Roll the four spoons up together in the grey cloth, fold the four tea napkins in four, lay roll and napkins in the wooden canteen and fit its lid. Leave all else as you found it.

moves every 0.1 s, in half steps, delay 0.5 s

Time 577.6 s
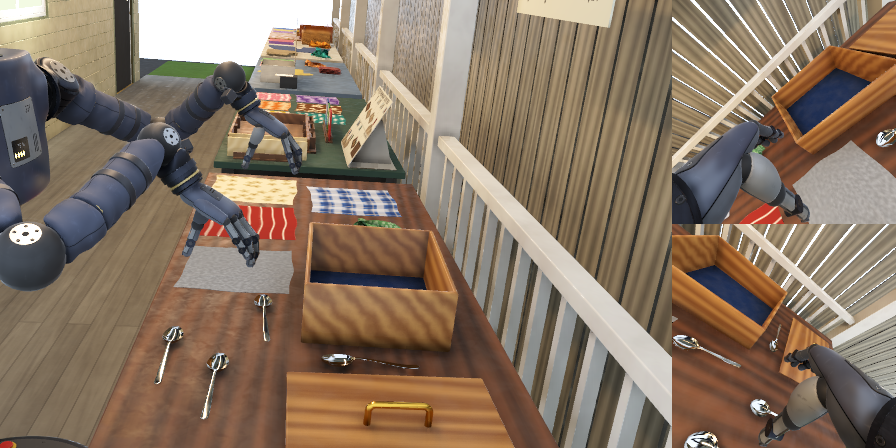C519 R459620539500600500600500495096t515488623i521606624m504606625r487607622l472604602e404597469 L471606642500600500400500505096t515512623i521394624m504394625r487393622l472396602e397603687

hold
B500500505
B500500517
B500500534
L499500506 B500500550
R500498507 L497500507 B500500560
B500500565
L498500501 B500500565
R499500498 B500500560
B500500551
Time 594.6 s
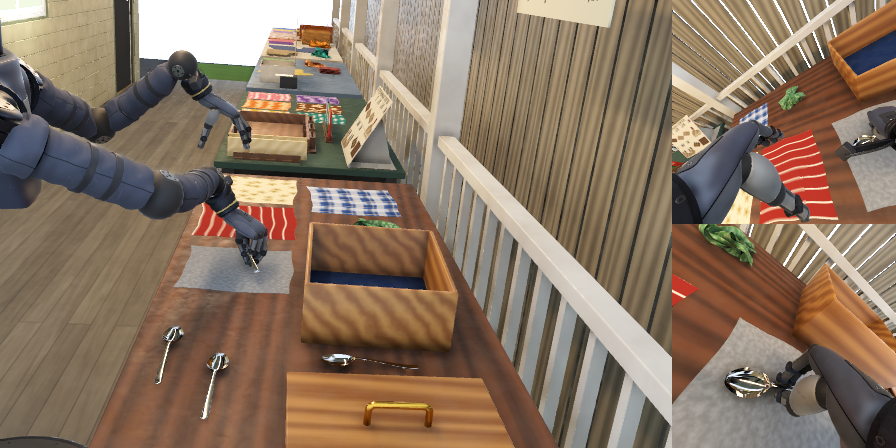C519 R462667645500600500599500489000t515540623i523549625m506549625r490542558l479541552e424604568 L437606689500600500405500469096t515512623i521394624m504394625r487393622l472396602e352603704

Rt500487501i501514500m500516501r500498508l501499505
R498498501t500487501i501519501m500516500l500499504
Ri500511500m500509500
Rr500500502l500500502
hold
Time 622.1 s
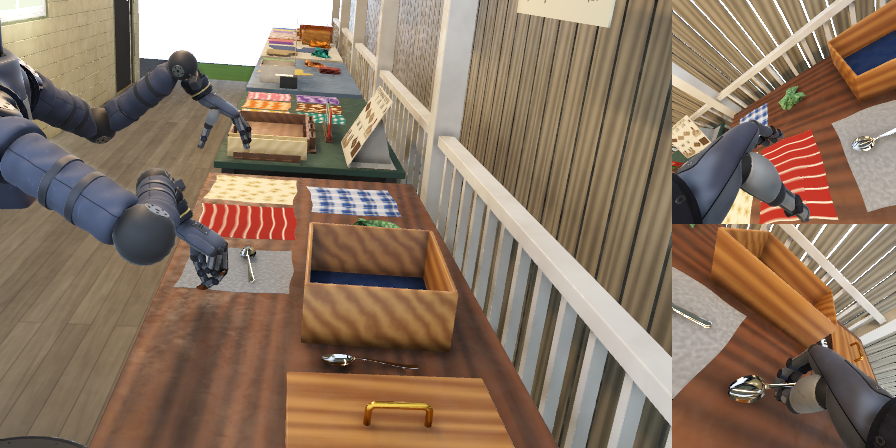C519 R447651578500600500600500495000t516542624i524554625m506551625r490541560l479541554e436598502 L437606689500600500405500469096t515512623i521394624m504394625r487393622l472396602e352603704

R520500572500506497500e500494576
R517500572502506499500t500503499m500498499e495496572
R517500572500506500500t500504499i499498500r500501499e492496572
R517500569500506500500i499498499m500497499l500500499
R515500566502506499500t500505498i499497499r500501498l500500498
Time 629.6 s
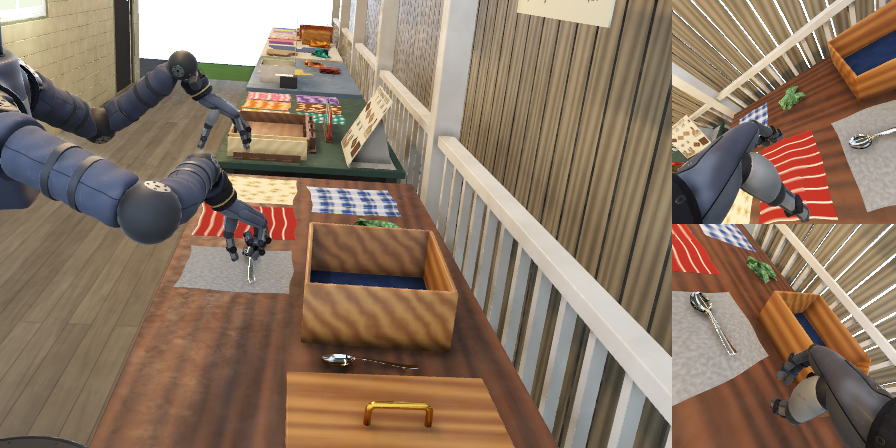C519 R464640588500600500585500553026t515526625i524567625m506568625r490540566l478539559e437587494 L437606689500600500405500469096t515512623i521394624m504394625r487393622l472396602e352603704

R542506431500464500500
R549508438500464500500
R557510442500466500500
R559512445500466500500
R559514448500464500500
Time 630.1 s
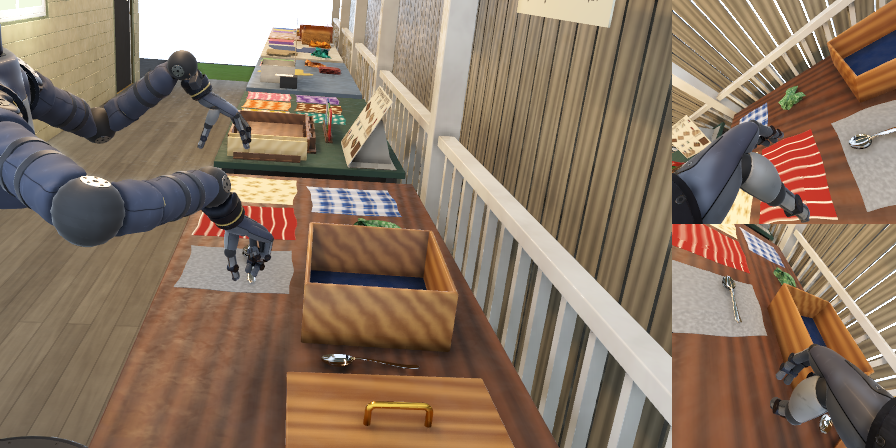C519 R468639563499600500563500578026t515526625i524567625m506568625r490540566l478539559e423579470 L437606689500600500405500469096t515512623i521394624m504394625r487393622l472396602e352603704

R560514450499462498500e527508530
R560512447499464498500
R559510448500466500500
R553512454500468500500
R545510460499474498500
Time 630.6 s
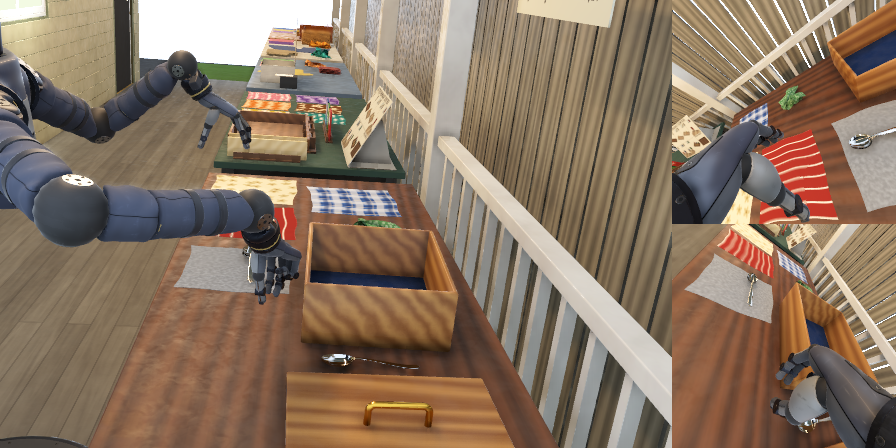C519 R482641545499600500535500594026t515526625i524567625m506568625r490540566l478539559e421579467 L437606689500600500405500469096t515512623i521394624m504394625r487393622l472396602e352603704

R534506468499480498500
R522502479499488498500
R510502490499494498500
hold
hold
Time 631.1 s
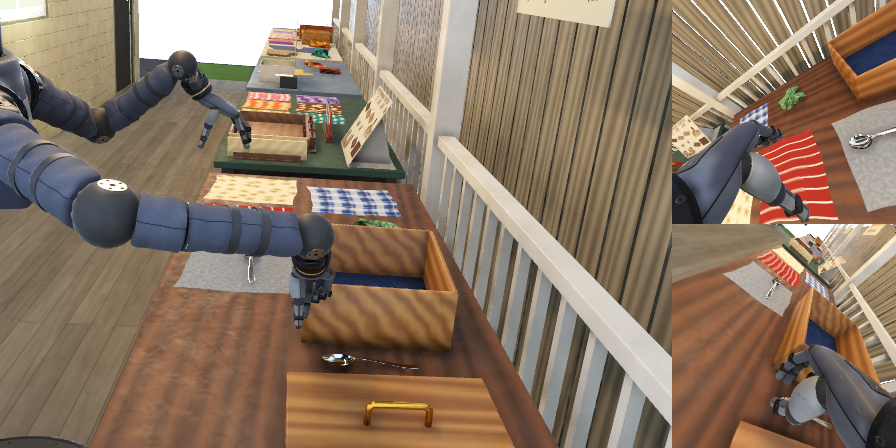C519 R497644532499600501505499600026t515526625i524567625m506568625r490540566l478539559e430583479 L437606689500600500405500469096t515512623i521394624m504394625r487393622l472396602e352603704

hold
B504500500
B516500500
B532500500
B543500500
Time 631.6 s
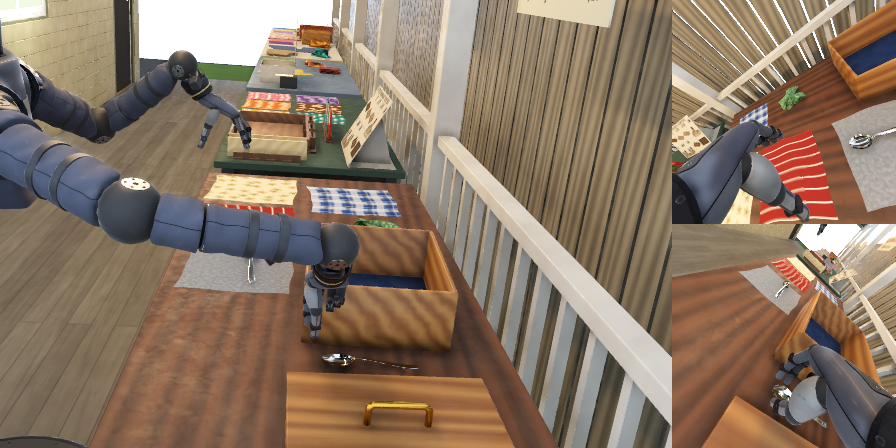C519 R503646526500600500491500600026t515526625i524567625m506568625r490540566l478539559e434584487 L437606689500600500405500469096t515512623i521394624m504394625r487393622l472396602e352603704

B546500500
B541500500
B528500500
B512500500
hold
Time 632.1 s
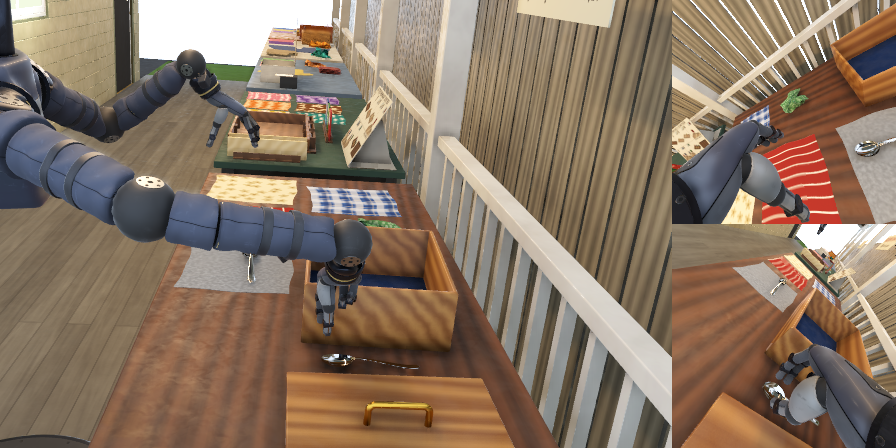C519 R512645529500600500491500600026t515526625i524567625m506568625r490540566l478539559e441584489 L445605692501600500405501469096t515512623i521394624m504394625r487393622l472396602e359603706

hold
R497496500
hold
hold
hold
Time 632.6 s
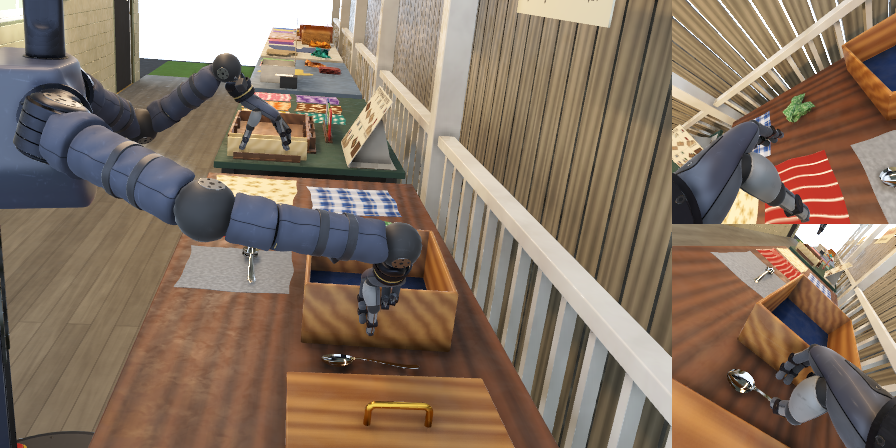C519 R528647534499600500491500600026t515526625i524567625m506568625r490540566l478539559e458584495 L462606697499600500405499469096t515512623i521394624m504394625r487393622l472396602e376603712

hold
hold
hold
R502514503
R502526506
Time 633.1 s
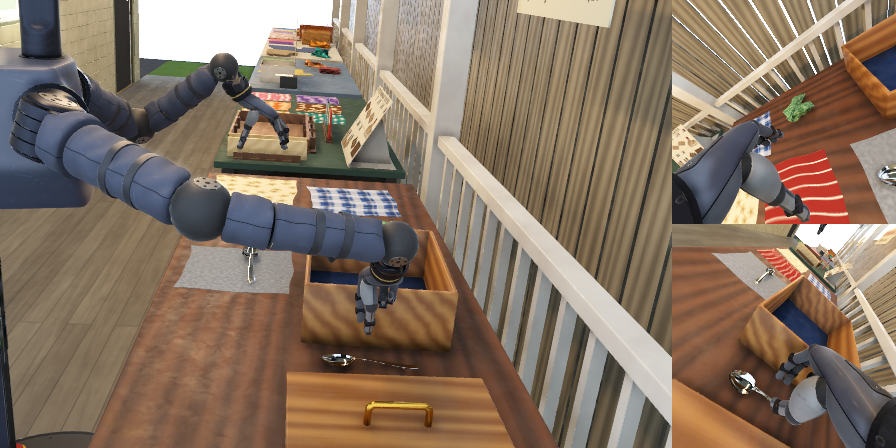C519 R528646534500600500491500600026t515526625i524567625m506568625r490540566l478539559e458584495 L461606697500600500405500469096t515512623i521394624m504394625r487393622l472396602e375603711

R500534507
R501536509
R502538506
R502536506
R501534504
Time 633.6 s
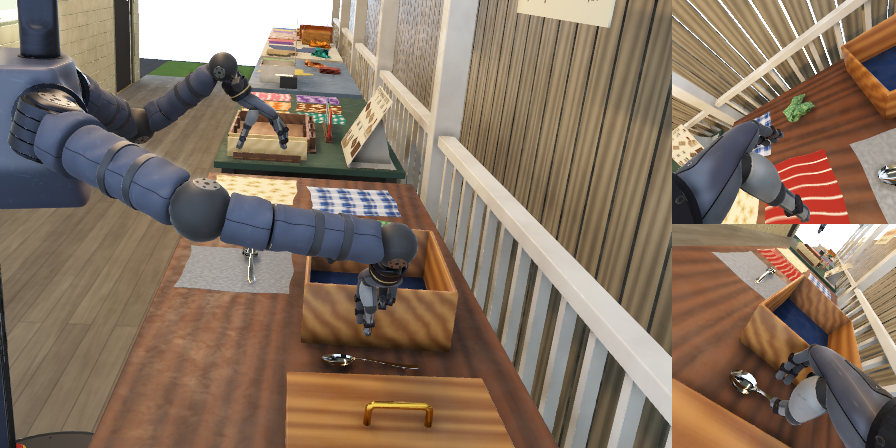C519 R527648534500600500491500600026t515526625i524567625m506568625r490540566l478539559e458585495 L461606697500600500405500469096t515512623i521394624m504394625r487393622l472396602e376603711

R500532503
R500530500
R498530501
R500526503
R501518502
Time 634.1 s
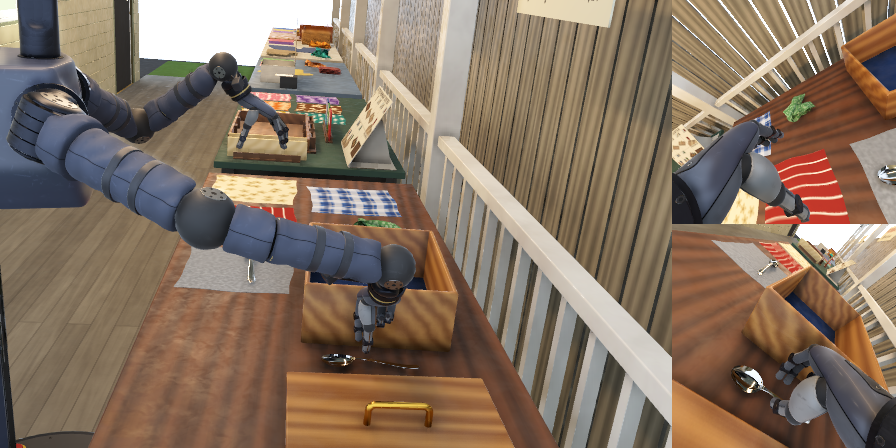C519 R528658536500600500491500600026t515526625i524567625m506568625r490540566l478539559e459590500 L461606697500600500405500469096t515512623i521394624m504394625r487393622l472396602e375603711

R500510500
hold
hold
hold
Rt500506500i500495500m500495500
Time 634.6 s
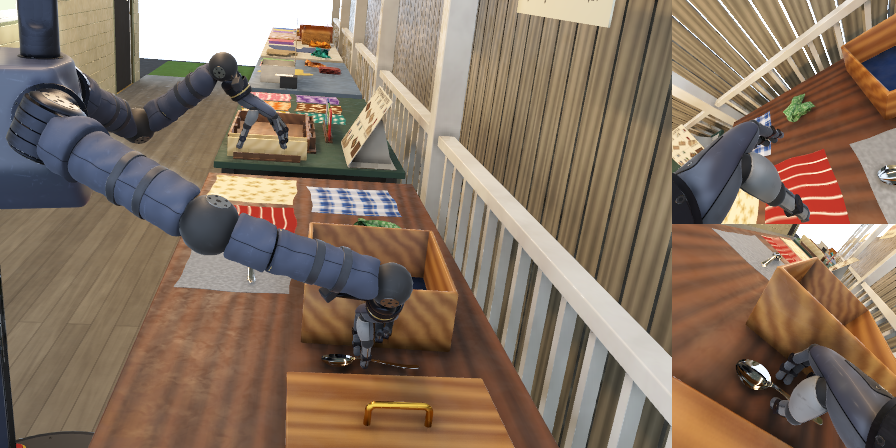C519 R528665537500600500491500600026t515526625i524567625m506568625r490540566l478539559e460594505 L461606697500600500405500469096t515512623i521394624m504394625r487393622l472396602e375603711

hold
Rt500506500i500495500m500494500
Rt500506500i500495500m500494500
Rt500505500i500495500m500494500
Rt500506500i500495500m500494500
Rt500506500i500494500m500494500
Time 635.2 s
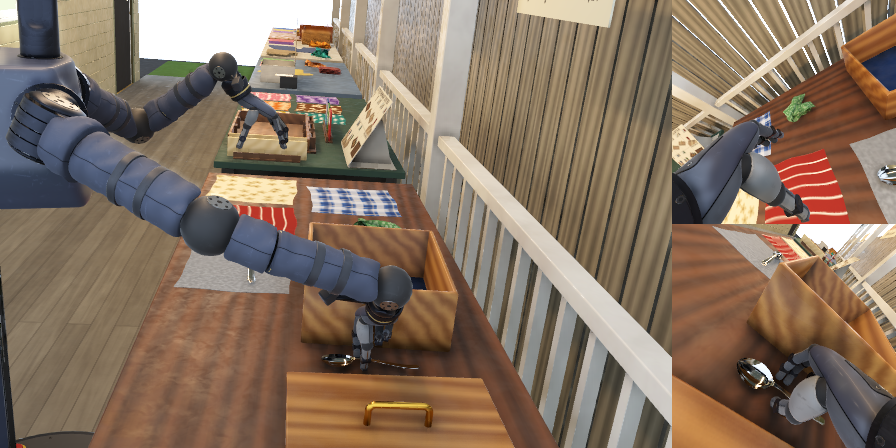C519 R528667537500600500491500600024t515527625i524566625m506567626r490540566l478539559e460595506 L461606697500600500405500469096t515512623i521394624m504394625r487393622l472396602e375603711

Rt500506500i500495500m500494500
Ri500494500m500497500
Rt500505498i499498499m500498498
Rt501510496i499497498m500497497r500500498l501501499
Rt501513495i498496498m499495497r500500497l501501497
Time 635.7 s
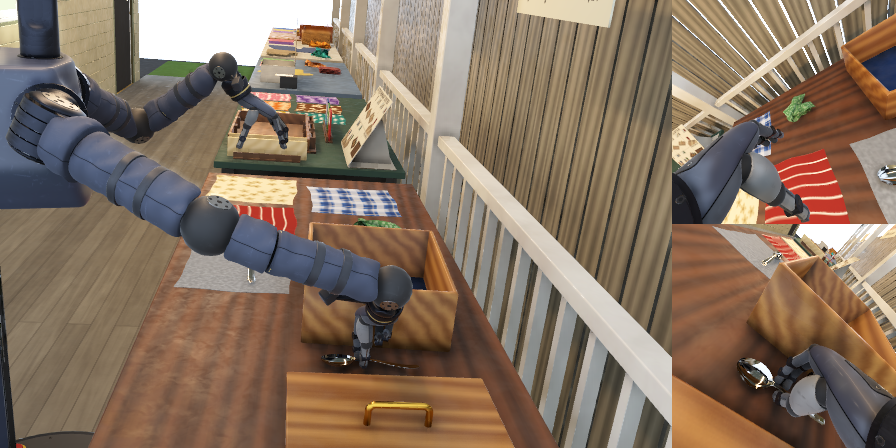C519 R528667537500600500491500600005t515537625i524557626m506556626r490540566l478539559e460595506 L461606697500600500405500469096t515512623i521394624m504394625r487393622l472396602e375603711

Rt501510496i499496498
Rr500500497
Rr500500497l500500498
Rl500500498
Rr500500497l500501498
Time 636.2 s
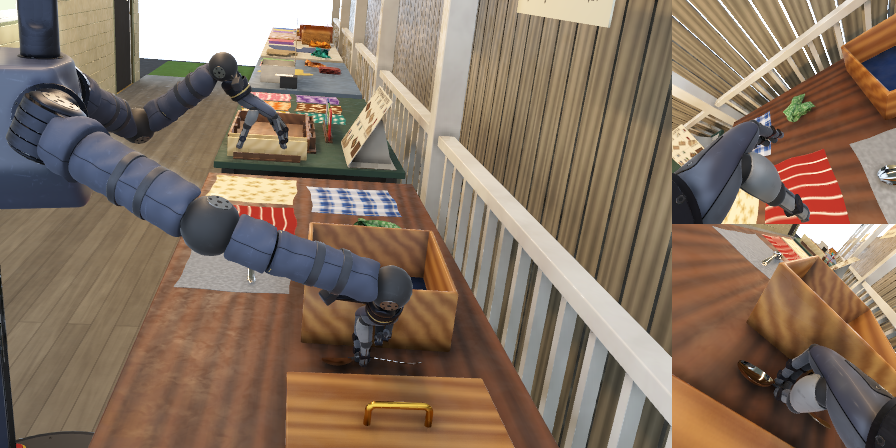C519 R528667537500600500491500600000t515543624i524553625m506553625r490540565l479539559e460595506 L461606697500600500405500469096t515512623i521394624m504394625r487393622l472396602e375603711

R500496500l501501498
R499492498r500501497l500501498
R498486494500502500500l500501498
R499480491500506500500r500501497l500501498
R499476491500506500500r500501498
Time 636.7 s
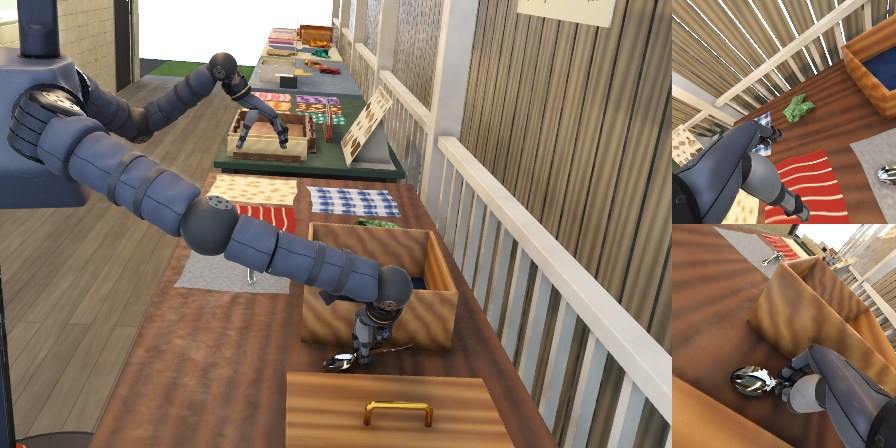C519 R528667537500600500491500600000t515545623i523553625m506552625r490540561l479540555e460595506 L461606697500600500405500469096t515512623i521394624m504394625r487393622l472396602e375603711

R497476490500506500500
R496476491500506500500t501505499r500501499e491482470
R496476491500506500500t500502500i500499500m501499500
R496474491500506500500t500501500r500500501l500499501
R495472489500508500500r500500502l500499502
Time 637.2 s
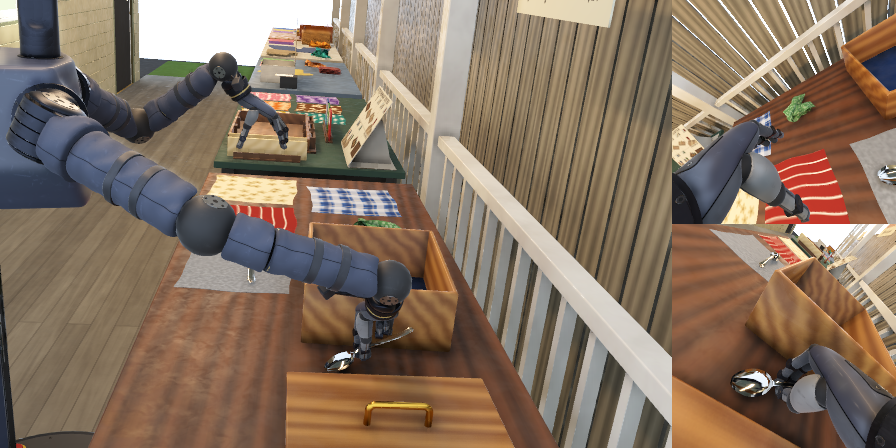C519 R527663535500600500494500600000t515545623i523553625m506552625r490541557l478541552e459593502 L461606697500600500405500469096t515512623i521394624m504394625r487393622l472396602e375603711

R489472488500510500500t500503499r500500503l500499503
R480472490500514500500
R469476491500520500500
R460484492500524500500
R452492495500526500500
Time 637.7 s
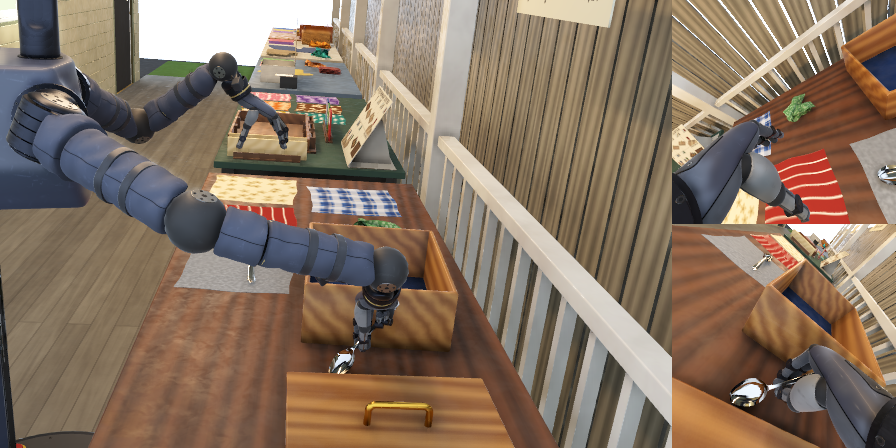C519 R526656533500600500500500600000t515543624i524553625m507553625r490542557l478541552e457589494 L461606697500600500405500469096t515512623i521394624m504394625r487393622l472396602e376603711

R449496497502526499500r500499501
R447498498502526499500
R447498498501526502500
R448498500501526502500t501504499m499498499
R450500499500526500500t501505498i499498499r499501499
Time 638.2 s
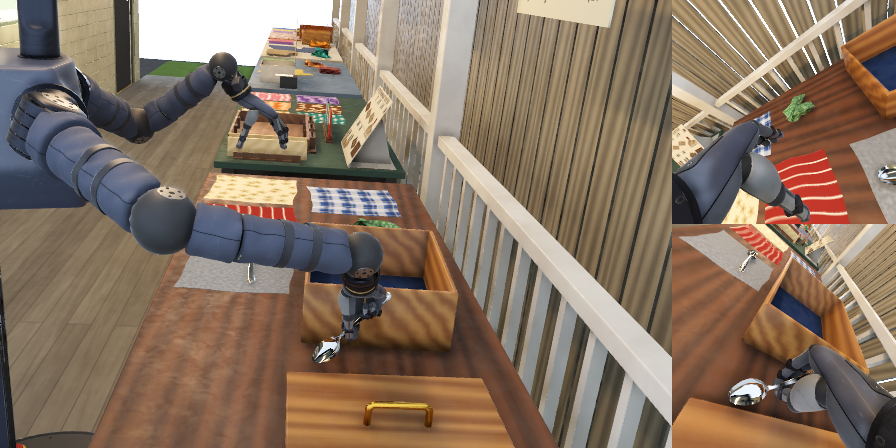C519 R519650530500600499518501598000t515543624i524553625m507553625r490542559l478540554e448585480 L461606697500600500405500469096t515512623i521394624m504394625r487393622l472396602e376603711

R450498499500526500500t501506498i499497499m499497498r499501498l501500499
R447498498501526502500t501507498l500501498
R447498498501526502500t501507497m500496498r500501497
R448500500500526500500t501508497i499496498l500501498
R451498503500526500500
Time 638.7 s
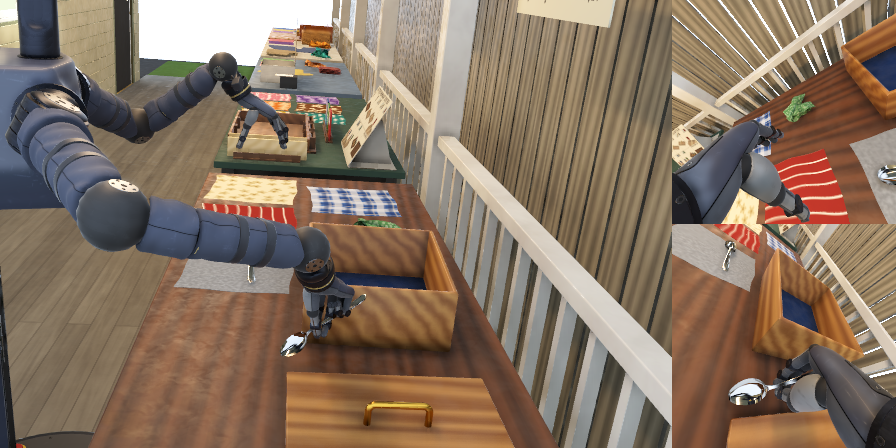C519 R504650530500600500542500591000t515544624i524553625m506553625r490541560l478540554e434579467 L461606697500600500405500469096t515512623i521394624m504394625r487393622l472396602e376603711

R452498505500526503500r500501499
R454500508500526503500
R455500513500526500500
R458498520500526500500
R461498528500526500500
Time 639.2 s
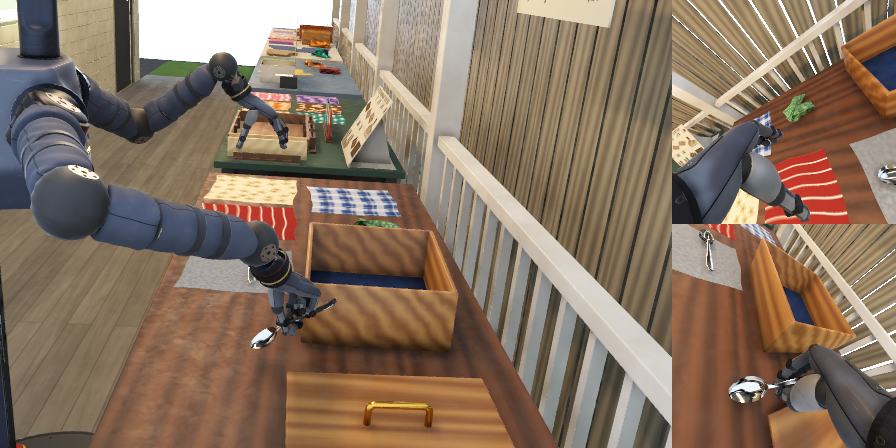C519 R490650530501600500563500577000t515545623i523553625m506552624r490542557l478542552e423573460 L461606697500600500405500469096t515512623i521394624m504394625r487393622l472396602e376603711

R465500537500526500500
R468500545500526500500
R478498538500522500500
R491498519
R498500504t501505498i500497499m500497499
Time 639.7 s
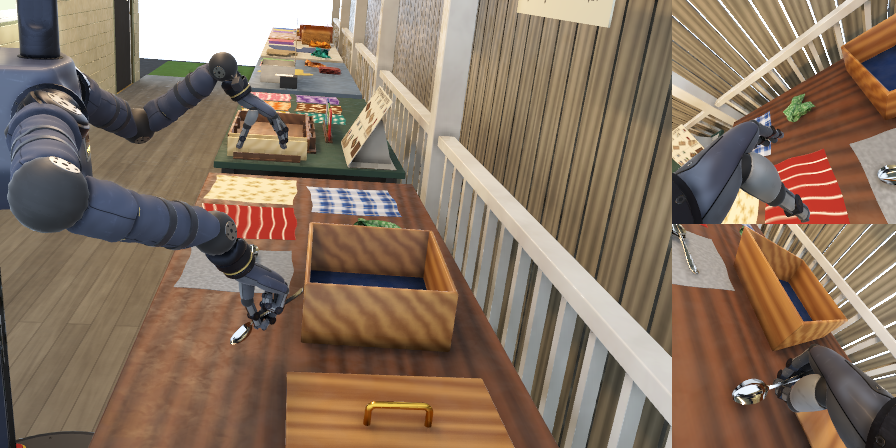C519 R477649534500600500580500559000t515545623i523553625m506552625r490543556l478542551e417570457 L461606697500600500405500469096t515512623i521394624m504394625r487393622l472396602e376603711

Rt500502499i500499500m500498499
Rt500501500m500499500r500499502l501499501
R497500517500506500500l501499502
R491500546500514500500r500499503e546524526
R487498568500518500500l500500502
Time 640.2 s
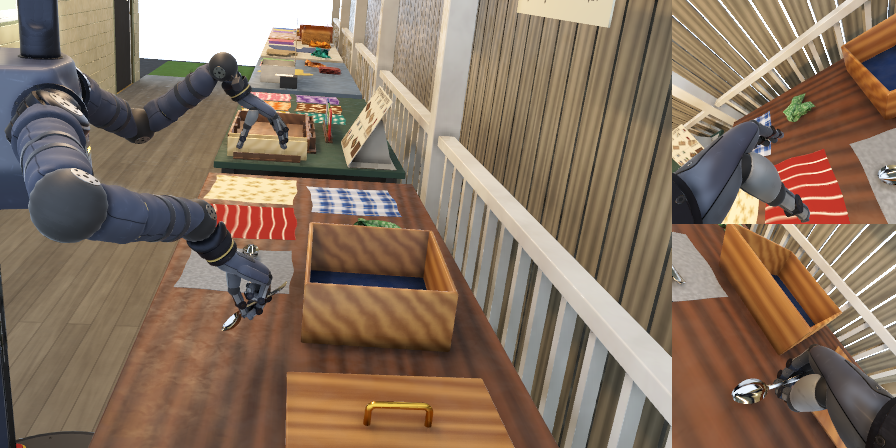C519 R472649542500600499589500545000t515545623i523552624m506552625r490543556l478542551e422574459 L461606697500600500405500469096t515512623i521394624m504394625r487393622l472396602e376603711

R489498574500520500500m500498499
R488500575500520500500t500503499
R490500576500520500500t500504499
R490500576500520500500r500500499l501500499
R490500576500520500500t501505498i499498499
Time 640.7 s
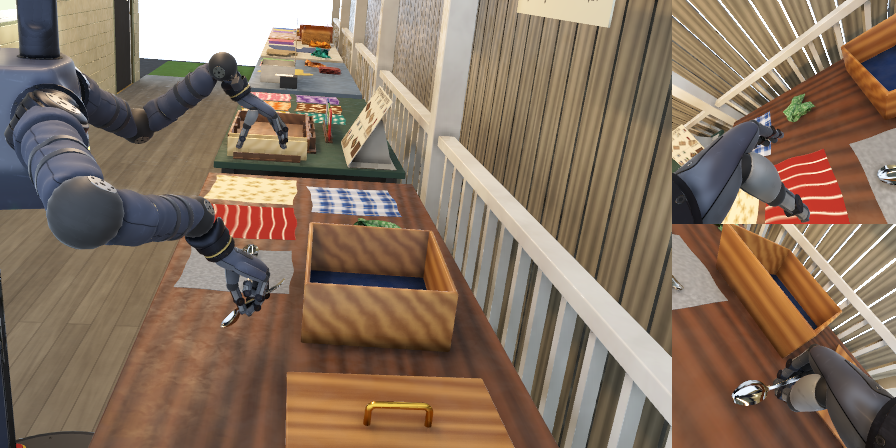C519 R470649548500600500592500539000t515544624i524553625m506553625r490542559l479541553e427577462 L461606697500600500405500469096t515512623i521394624m504394625r487393622l472396602e376603711

R490500576500518500500m500497498e553540595
R489500574500518500500r500500499l500500499
R492500572499518498500t500503499m500498499
R491500570499516498500t500502500i500499500l500500501
R492500567500516500500r500500501
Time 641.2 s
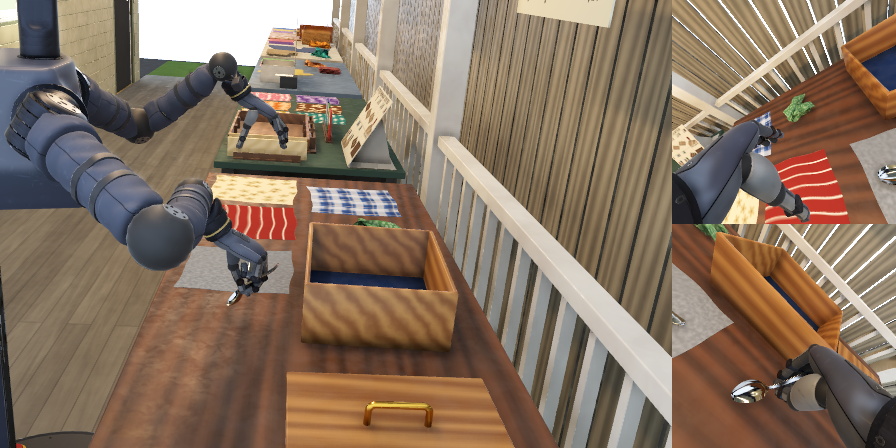C519 R467649570500600500598500520000t515544624i523553625m506552625r490542559l478541554e446591481 L461606697500600500405500469096t515512623i521394624m504394625r487393622l472396602e376603711

R493500566500516500500t500502499e514520588
R495500565500514500500r500500502e511514583
R494500563500512500500e504514578
R494502561500510500500e499512574
R496502560500510500500t500503499e497510571
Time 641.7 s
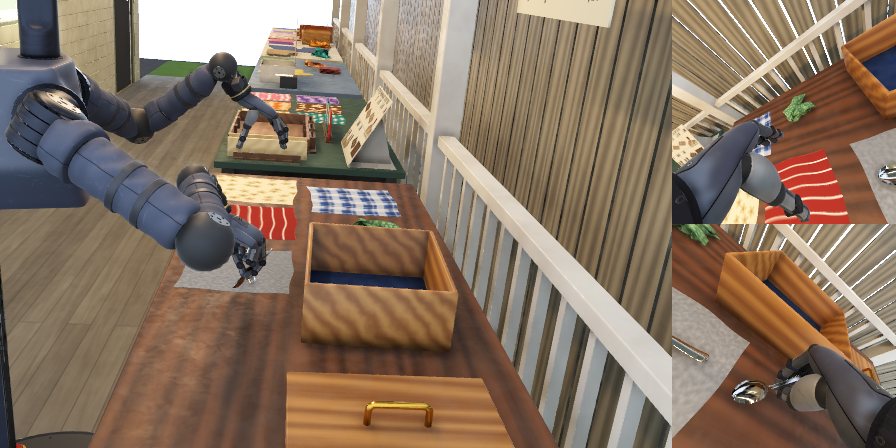C519 R465649590500600500600500503000t516544624i523553625m507552625r490542558l478541553e458602508 L461606697500600500405500469096t515512623i521394624m504394625r487393622l472396602e376603711

R496502557502510499500e495508568
R495500555502510499500e497500564
R497500554500508500500t500504499e500486562
R497502554500508500500i500498499e503474562
R497502554502508499500r500500499e501472560
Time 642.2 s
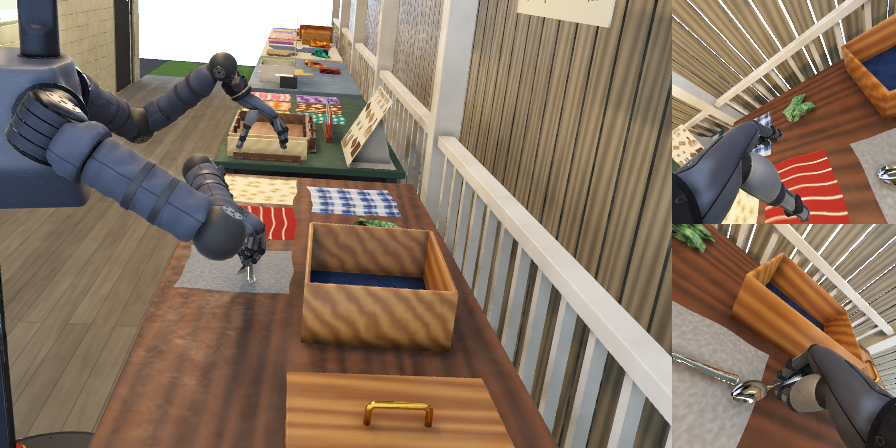C519 R464650608500600499600500490000t515543624i523553625m507552625r490542560l478541554e460607531 L461606697500600500405500469096t515512623i521394624m504394625r487393622l472396602e375603711

R497500554500508500500t500505498i500498499m499497499e495480558
R498500553500508500500i499498499r500500498l500500499e486490557
R497502551500508500500t500503499i499498500m500498499e482496554
R497502547500508500500t500504499m500497499e484492550
R497500544502506499500t500502499i500499500m500498499e488482545
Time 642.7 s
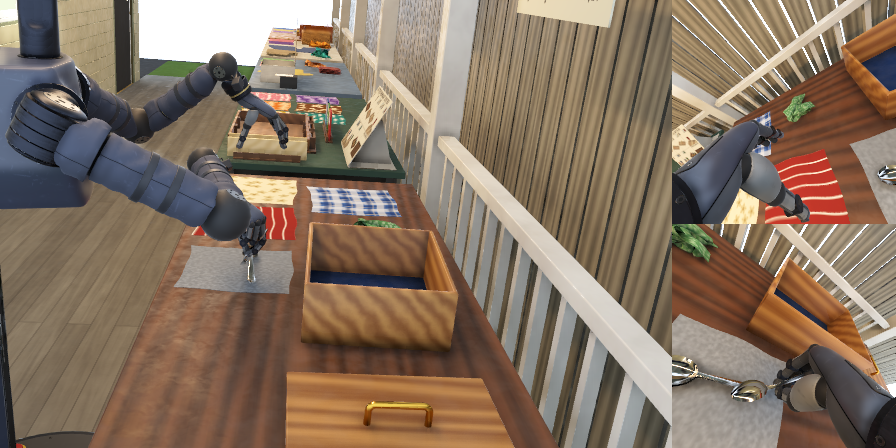C519 R463651623500600500598500481000t515544624i523553625m507552625r490542560l478541554e459605549 L461606697500600500405500469096t515512623i521394624m504394625r487393622l472396602e376603711

R498500538502506499500t500502499r500500501l501500501e489478540
R498500531t500503499
R499500523500504500500
R500500517r500500501
R499500513502502499500
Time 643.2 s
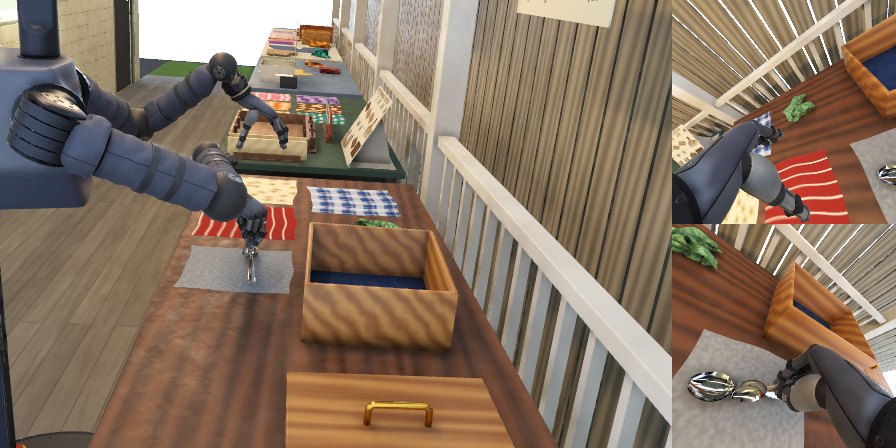C519 R462651638500600499596500474000t516544624i523552625m506552625r490542558l478541553e456602565 L461606697500600500405500469096t515512623i521394624m504394625r487393622l472396602e376603711

hold
Rt500504499r499500500
hold
Rt500502499
R501498502
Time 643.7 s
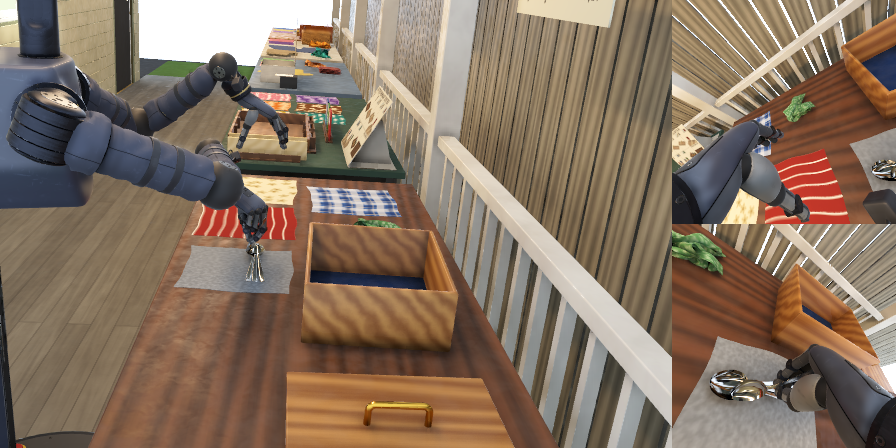C519 R462651645500600499595500470000t515544624i523553625m506552625r490542559l479541554e453599573 L461606697500600500405500469096t515512623i521394624m504394625r487393622l472396602e375603711

R504492502500500503500
R505490504
R508492504500502500500
R507494507
R509498509
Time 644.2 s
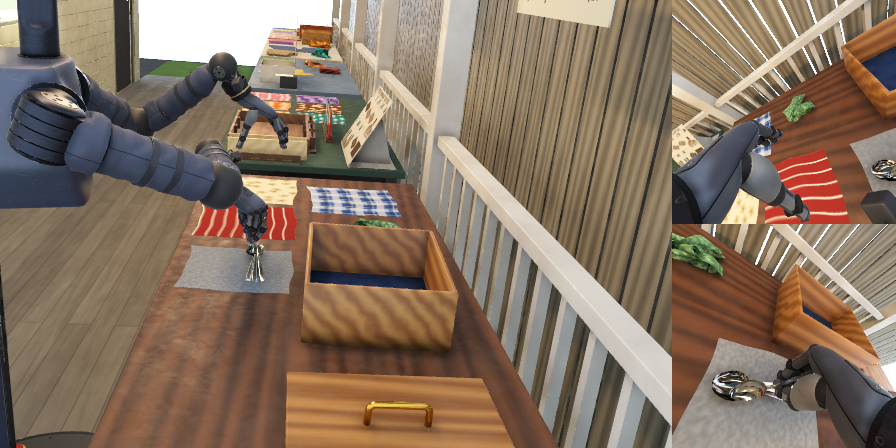C519 R462651645501600500595499470000t516544624i523552625m506552625r490541560l479541554e452599574 L461606697500600500405500469096t515512623i521394624m504394625r487393622l472396602e375603711

R510502507
R509504506
R505508504
R504510502500498500500
R503510500
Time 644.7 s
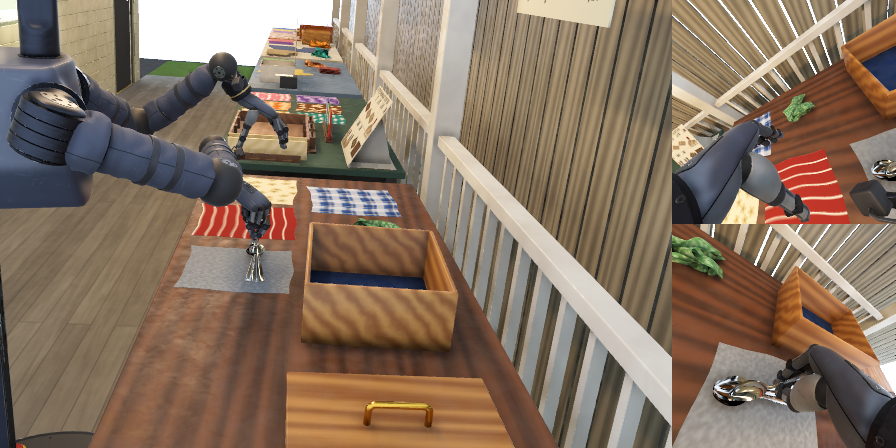C519 R464649647500600500595500469000t516544624i523552625m506552625r490541560l479541554e452597575 L461606697500600500405500469096t515512623i521394624m504394625r487393622l472396602e375603711

R500512497500498500500
R498512497
R498512497500498500500
R498512497500496500500
R498512497500496500500
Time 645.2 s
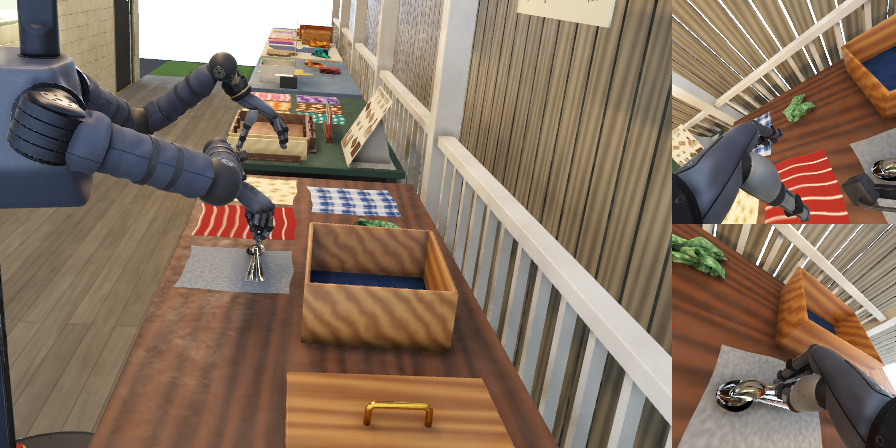C519 R466651648500600500595500470000t516544624i523552625m506552625r490541560l479541554e451598576 L461606697500600500405500469096t515512623i521394624m504394625r487393622l472396602e375603711

R499512496500496500500
R499512496t500503499
R499512496500498500500t500504499
R498510497500496500500
R498510497500496500500
